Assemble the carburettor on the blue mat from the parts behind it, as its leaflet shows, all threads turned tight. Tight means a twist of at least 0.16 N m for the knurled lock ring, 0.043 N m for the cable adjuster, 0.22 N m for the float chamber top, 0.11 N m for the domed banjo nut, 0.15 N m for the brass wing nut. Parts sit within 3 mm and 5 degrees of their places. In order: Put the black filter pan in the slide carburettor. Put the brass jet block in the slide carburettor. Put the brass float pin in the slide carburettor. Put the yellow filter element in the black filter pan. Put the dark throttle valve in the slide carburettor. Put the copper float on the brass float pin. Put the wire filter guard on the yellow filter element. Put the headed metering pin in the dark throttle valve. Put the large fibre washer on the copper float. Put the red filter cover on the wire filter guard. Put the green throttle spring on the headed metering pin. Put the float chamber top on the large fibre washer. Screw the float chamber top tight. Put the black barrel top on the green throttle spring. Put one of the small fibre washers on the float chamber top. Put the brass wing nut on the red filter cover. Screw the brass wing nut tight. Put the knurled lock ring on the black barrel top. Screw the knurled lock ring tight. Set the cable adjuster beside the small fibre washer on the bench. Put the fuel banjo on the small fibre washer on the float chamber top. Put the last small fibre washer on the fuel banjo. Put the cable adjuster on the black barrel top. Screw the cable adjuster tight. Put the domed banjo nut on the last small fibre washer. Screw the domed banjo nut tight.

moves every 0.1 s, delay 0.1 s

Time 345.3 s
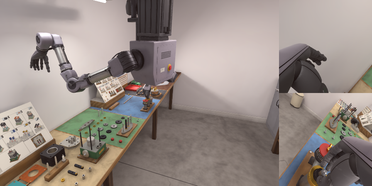C521 R523672674500600500460500408015t515532625i522562625m505562625r489540566l473538559e572607632 L340567529500600500580500440096t515512623i526395624m505394625r484394622l460398603e403584497

R500500500500503500500t500505500i500495500m500495500
R499500499500503500500t499500500i500495500m500495500
R499500498500504500500t500499500i500499500m500495500
R499500498500504500500m500495500
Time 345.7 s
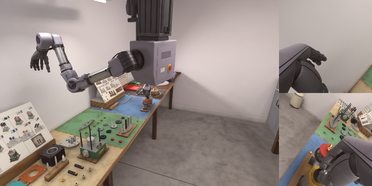C521 R523672674500600500455500410010t515532625i521558626m505556626r489540566l473538559e574607632 L340567529500600500580500440096t515512623i526395624m505394625r484394622l460398603e403583497

R499500498500504500500t500504499i500498499m500499499
R498500499500518500500t501510498i500495499m500498499r500500499
R498500500500537500500t501514496i499494498m500498498r500500497l500500497
R499500500500548500500t501513497m500497499
